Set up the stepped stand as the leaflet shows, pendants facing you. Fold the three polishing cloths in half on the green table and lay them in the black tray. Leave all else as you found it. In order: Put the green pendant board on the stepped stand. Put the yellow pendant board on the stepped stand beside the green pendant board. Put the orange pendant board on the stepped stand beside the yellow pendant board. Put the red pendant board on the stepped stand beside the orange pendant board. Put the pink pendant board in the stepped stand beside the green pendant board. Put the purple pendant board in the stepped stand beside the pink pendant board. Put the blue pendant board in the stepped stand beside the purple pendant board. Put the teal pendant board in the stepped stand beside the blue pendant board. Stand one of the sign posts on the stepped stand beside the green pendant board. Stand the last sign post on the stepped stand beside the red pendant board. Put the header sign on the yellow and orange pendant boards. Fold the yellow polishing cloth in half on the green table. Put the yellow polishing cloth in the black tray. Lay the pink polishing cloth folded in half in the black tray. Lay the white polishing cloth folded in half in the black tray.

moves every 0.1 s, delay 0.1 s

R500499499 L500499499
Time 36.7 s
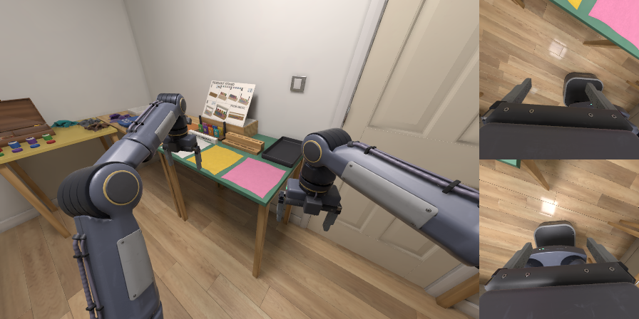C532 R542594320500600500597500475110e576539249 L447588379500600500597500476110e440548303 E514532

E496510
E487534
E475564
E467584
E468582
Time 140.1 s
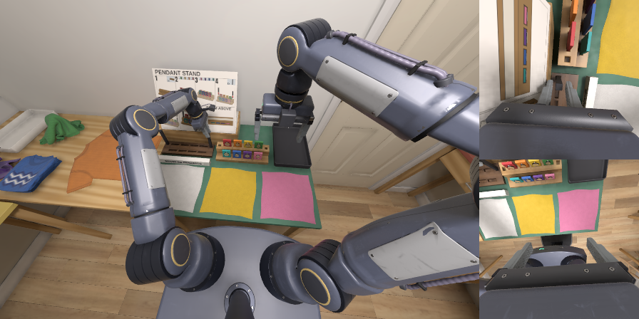C555 R527586330500600500600500491110e572531265 L458659403525597497491500400025e428576332 E505555

hold
L501499499500500500475
hold
hold
hold
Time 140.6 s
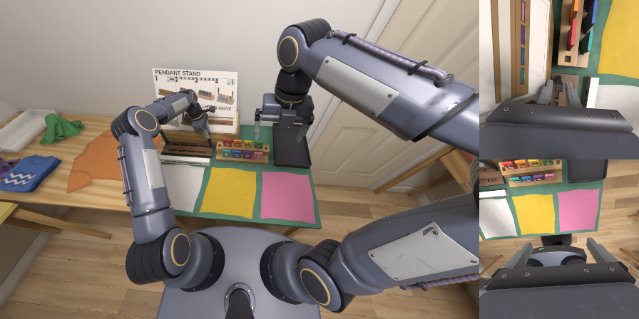C555 R527586330500600500600500491110e572531265 L458660403525597497491500400025e428577332 E505555

hold
hold
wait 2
L500494499
L500488498
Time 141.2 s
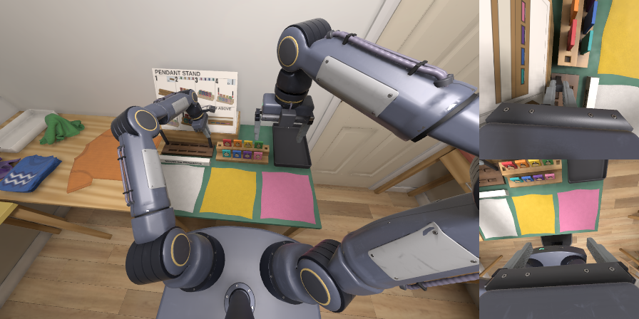C555 R527586330500600500600500491110e572531265 L458660403526597497491499400013e428577332 E505555

L500482498
L500480498
L500476498
L500470496
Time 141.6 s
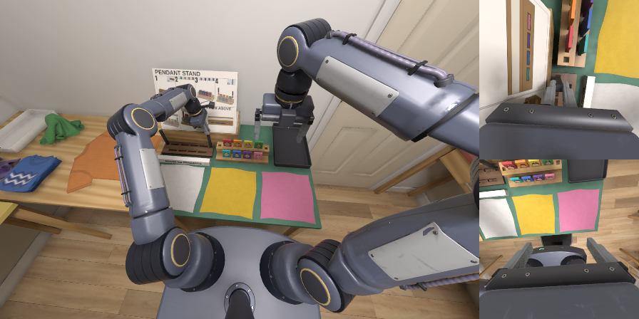C555 R527586330500600500600500491110e572531265 L458653403525597497491500400013e429574331 E505555

L500462495
L501455494
L509454493
L520459492
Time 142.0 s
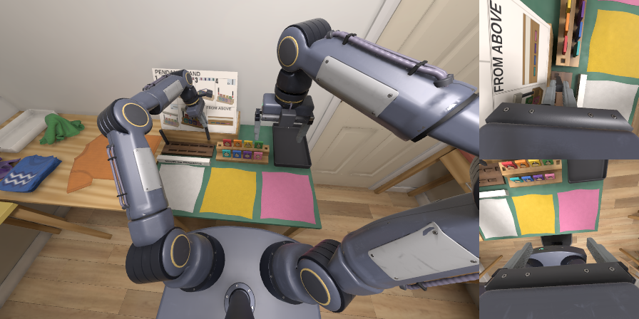C555 R527586330500600500600500491110e572531265 L458637401525597498491500400013e429568327 E505555

L535474493
L548488493
L553499493
L555499493
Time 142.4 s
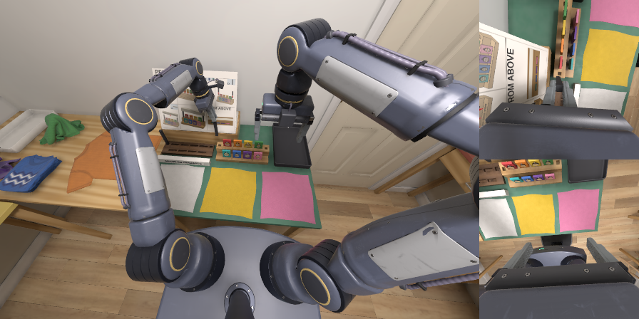C555 R527586330500600500600500491110e572531265 L474628399525597497491499400013e435563326 E505555

L553499492
L555499492
L555499493
L553499493
